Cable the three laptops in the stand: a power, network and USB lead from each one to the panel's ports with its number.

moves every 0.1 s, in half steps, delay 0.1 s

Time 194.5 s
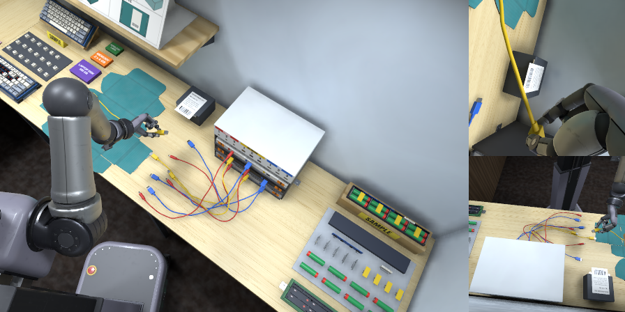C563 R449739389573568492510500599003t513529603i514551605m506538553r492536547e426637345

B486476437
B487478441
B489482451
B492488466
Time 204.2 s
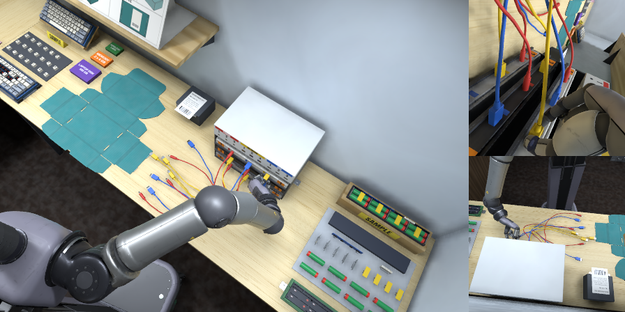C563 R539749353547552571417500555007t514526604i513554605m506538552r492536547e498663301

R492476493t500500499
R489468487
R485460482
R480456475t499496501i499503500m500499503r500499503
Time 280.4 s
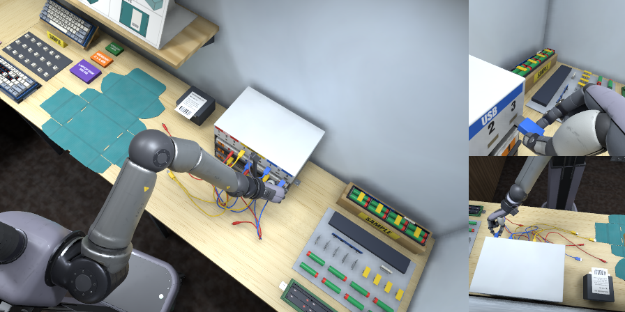C563 R549736343534578553585498447004t517527604i513551605m506538553r492536547e465647325

R496496500486488488500
R497496501485486485500
R497498501489488487500
R499498502493492492500
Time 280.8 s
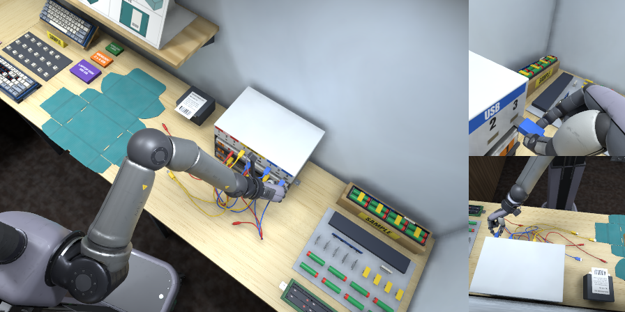C563 R549735343535579550588491453005t516527604i513551605m506538553r492536547e464649326

R501498503
R503496504t499510497i502488496
R502496505
R502496505
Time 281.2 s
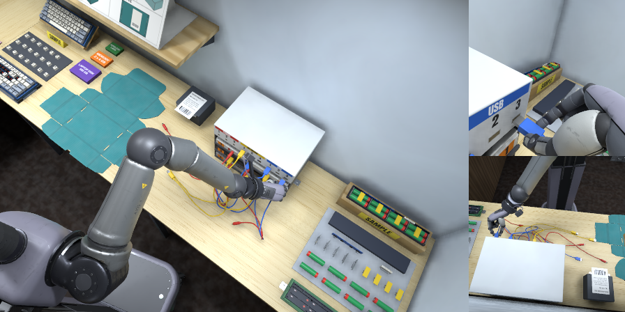C563 R550735343536579549589486456005t516527604i513551605m506538553r492536547e463650327

R502498505
R503496504
R503496504504500505500t500512497i502487496
R504498502509500512500t500514496i502485495
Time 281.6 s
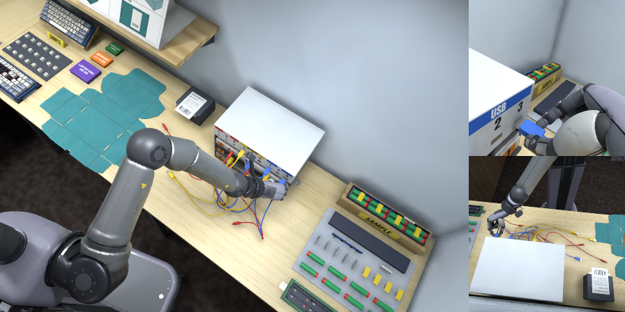C563 R550735344536579549589486456005t514527604i513551605m506538553r492536547e463650328

R504498502510500515500t501517495i503483494
R501498503508500511500t502519493i503481492
R500498504500500500500t503521492i504479491
R496498507492500489500t504523491i504477490
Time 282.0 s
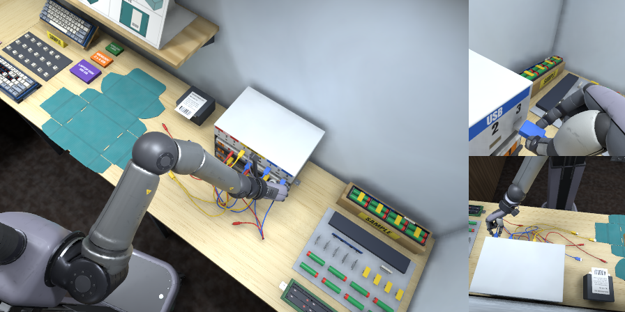C563 R551735343531579552589494455004t512527605i513550606m506538553r492536547e468647323

R494498506486500481500
R494498506484498475500
R496498507487498479500e448550544
Re467534527
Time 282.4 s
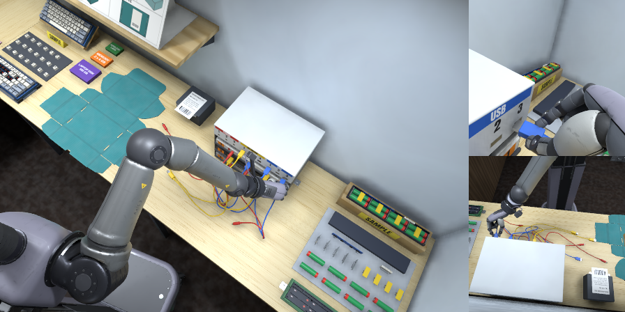C563 R550735344538580547588484456004t513528604i514550606m506538553r492536547e462651329

R498498504500500500500
R499498502508500511500
R502498501511500513500
R502498501509500509500
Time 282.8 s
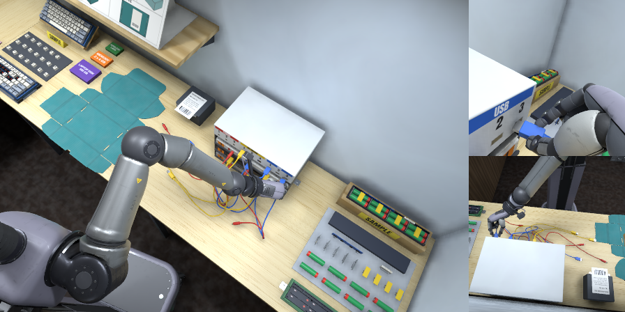C563 R550735344540579546588481457004t512528604i514550606m506538553r492536547e459654331

R499498502t505523491
hold
hold
Rt506522491i503477489
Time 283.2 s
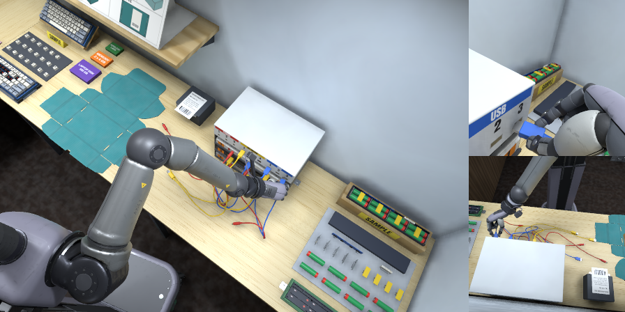C563 R551735344537579549589486456004t512528604i515550606m506538553r492536547e463651328

hold
hold
R497498501
R495498497
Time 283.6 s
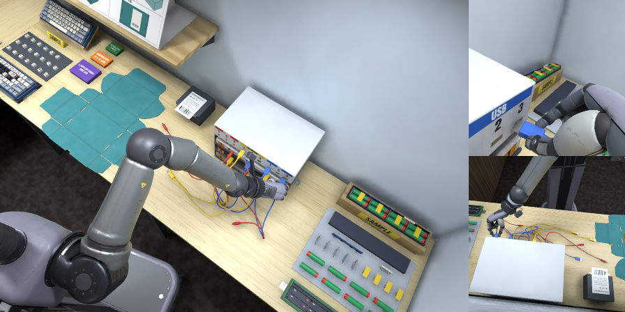C563 R550735344536579549589486456004t513527605i513550606m506538553r492536547e463651328

R492500493
R489500491
Rt503517494i503485494
R492498493t500511497i501490497
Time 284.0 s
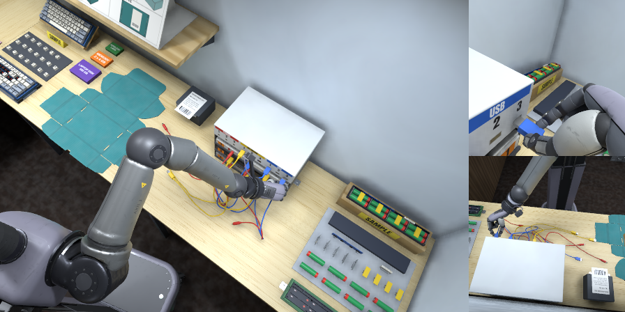C563 R550735343536579549589486456004t516527605i513550606m506538553r492536547e463650328

hold
R496498498i501489496
Rt499510497
hold
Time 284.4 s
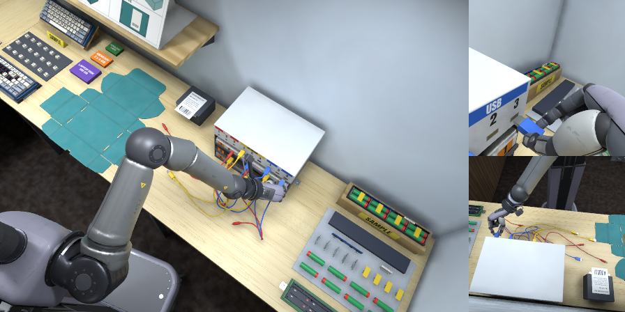C563 R549735342537579549589486456005t516527605i513551606m506538553r492536547e462650328

R498498499499500502500
R501500498496500503500
R504500497495500504500
R503500499
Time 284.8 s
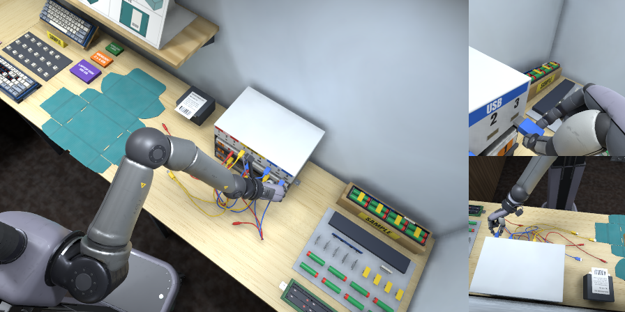C563 R549735343536580549589486456005t516527605i513550606m506538553r492536547e463650328

R504498502
R502498505t498511496
R503498506
R502498505
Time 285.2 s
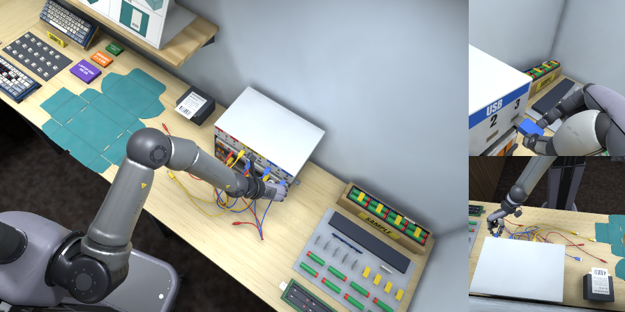C563 R550736343535581547589487457005t516527605i513550606m506538553r492536547e463650328

R502496505
R502496505
R503496504502500501500
R503496504507500508500
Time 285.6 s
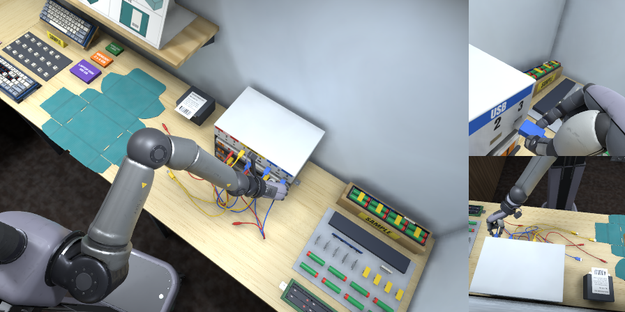C563 R551736344535581547589487456005t513527604i513551606m506538553r492536547e463651328

R502498501510500515500t502512497i502487496
R502498501508500514500t503514496i503485495
R499498502505500507500t504516495i503483493
R496498503497500494500t504518493i503481492
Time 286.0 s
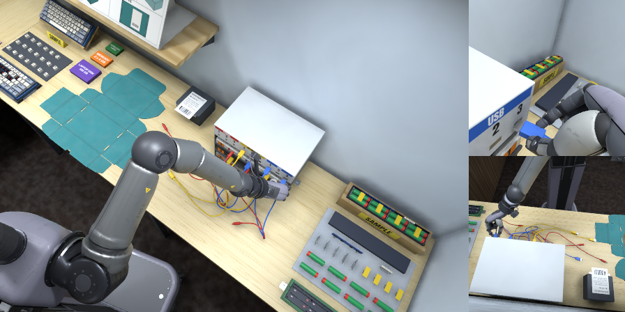C563 R551736344530581550590494456005t512527604i513551606m506538553r492536547e467648324

R494498506489500483500t504521492i503479490
R494498506485500478500t504523491i504478490
R494498506483500477500
R495498504489500483500i503477490
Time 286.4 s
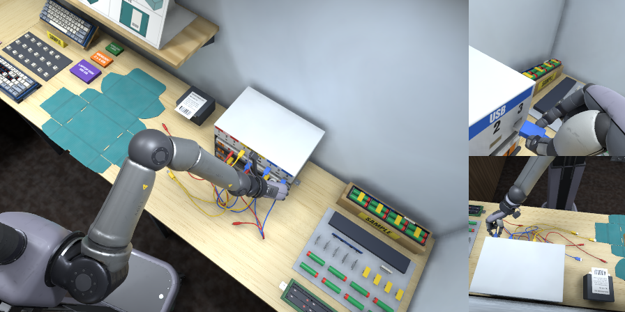C563 R551735344533581548589489456004t513528604i514550606m506538553r492536547e463651328

R498500504496500491500t505522491
R499500502504500505500
R502498501511500513500
R502498501509500512500
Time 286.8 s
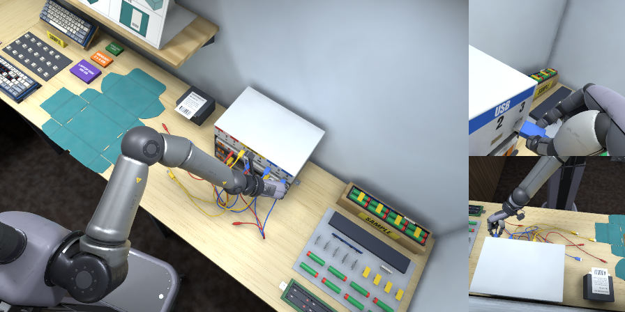C563 R551736344540581543588480457004t512528604i513550606m506538553r492536547e459655332

R499498502
hold
hold
hold
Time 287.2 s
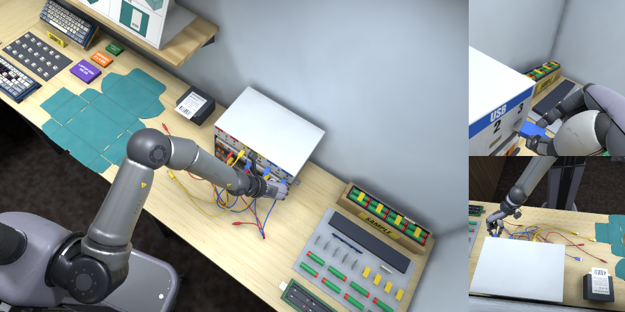C563 R551735344535581547589487456004t513528604i513550606m506538553r492536547e463651328

hold
hold
R496498500
R493500496
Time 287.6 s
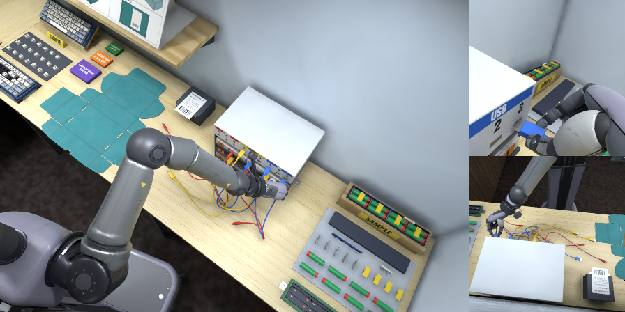C563 R551735344535581547589487456004t513528604i513550606m506538553r492536547e463651328

R490500492
R491500491t503515494i503483493
Rt501510497i502489496
R494498494
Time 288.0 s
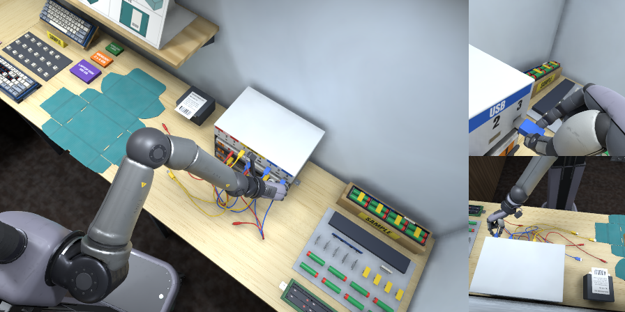C563 R550736343535581547589487456004t515528604i513550606m506538553r492536547e463651328

hold
hold
hold
R498498499
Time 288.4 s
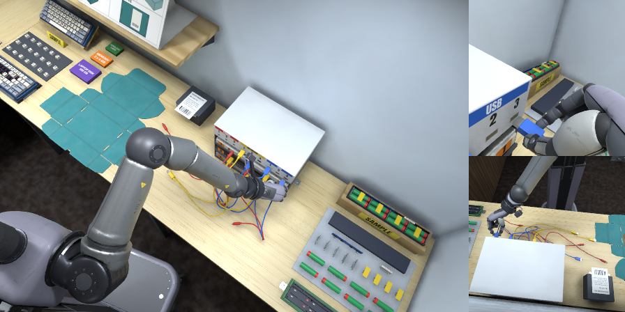C563 R550736342535581547589487456005t516527605i513550606m506538553r492536547e463650328

Rt499510497i501490497
hold
hold
hold
Rt500509498
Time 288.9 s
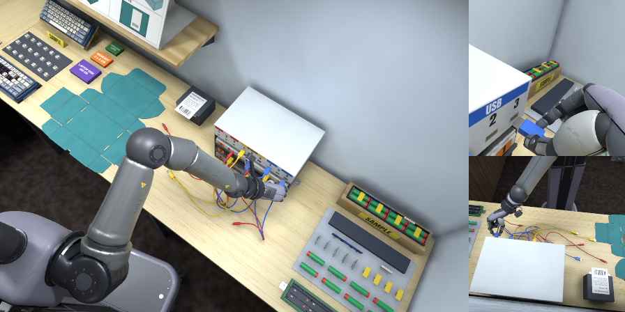C563 R550736342535581547589487456005t515527604i513551606m506538553r492536547e463650328

hold
R498498499501500503500
R497496501501506507500
R496494503503512511500
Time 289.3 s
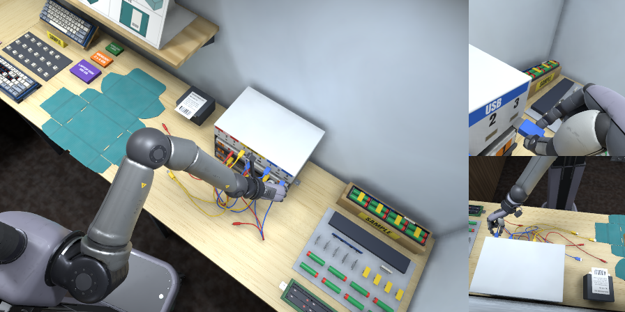C563 R550736342535581547589487456005t514527605i513550606m506538553r492536547e463650328

R498492504501518514500
R497492505501518514500
R497494505501512510500
hold
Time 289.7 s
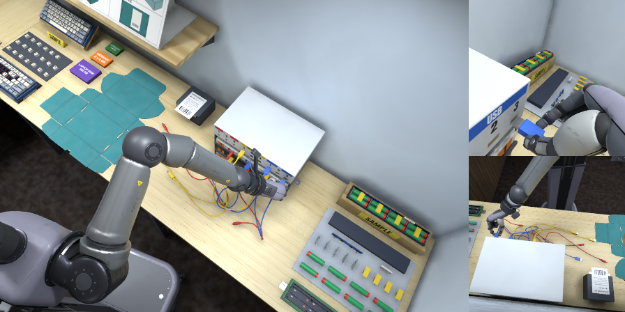C563 R550735343532583544585495448005t514527605i513550606m506538553r492536547e461650329

hold
R498498499
hold
hold
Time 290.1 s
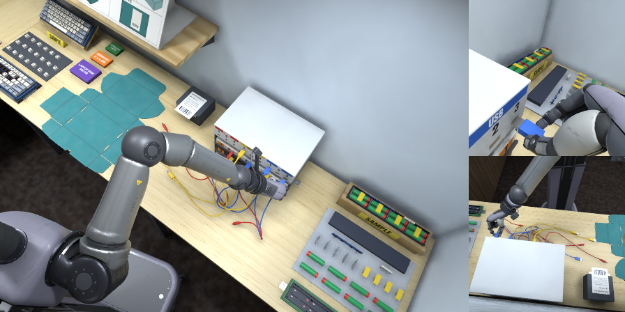C563 R550735343532584544585496447005t514527605i513550606m506538553r492536547e460651329

R498498499
R501496498
Rt499509497i502490497
R502496501
R501496503500502500500
hold
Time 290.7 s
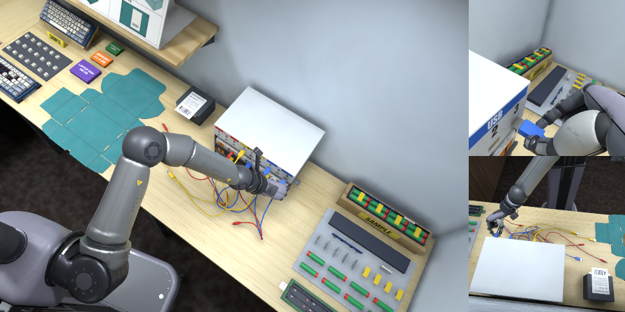C563 R550735343532584544585496447005t514527605i513551606m506538553r492536547e460651329

R499498502
R501498503500500500500
hold
hold
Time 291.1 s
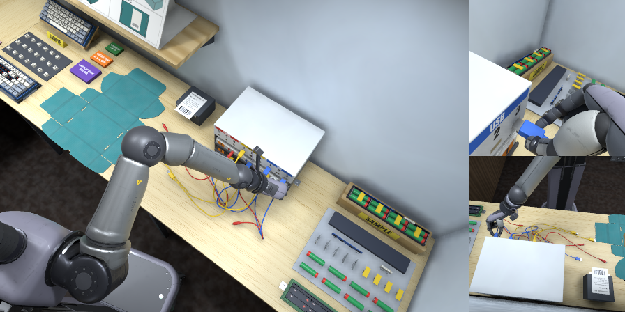C563 R551735344532584544584496446005t513527604i514551606m506538553r492536547e460652330

Rt502511497i501488496
Rt503513496i502487495
Rt503515495i502485494
Rt504517494i503484493
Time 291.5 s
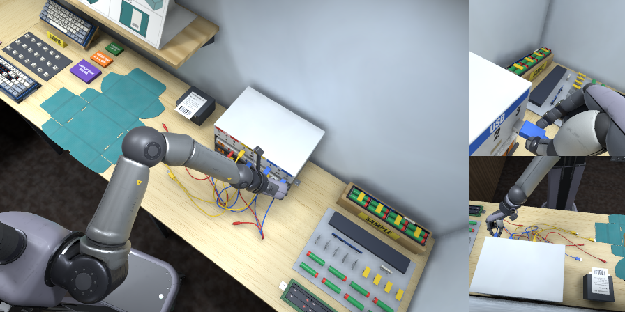C563 R551735344532584544584496446005t512527604i513550606m506538553r492536547e460652330

Rt503519493i503482492
hold
R497498501t503519493
R496498498
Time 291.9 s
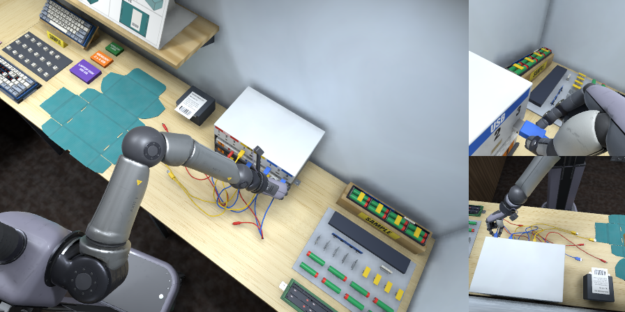C563 R551735344532584544584496446004t513527604i513550605m506538553r492536547e460652330

R495500497
Rt503515495i502485494
R495502497t502510497i501491497
R495500497t502509498
